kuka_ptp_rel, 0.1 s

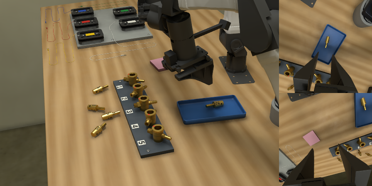R joints 4 -2 97 85 90 5, 276 -280 964, 0 1 -100, 3 100 1, 75. L joints 57 33 69 81 79 77, 210 -73 905, -18 -7 -98, -34 94 0, 41. Camera 406 805 1398, -2 -86 -51, -100 6 -6

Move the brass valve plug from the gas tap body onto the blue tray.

L: PTP_REL {A1 0.02, A2 -0.01, A3 0.00, A4 0.01, A5 0.08, A6 0.01}
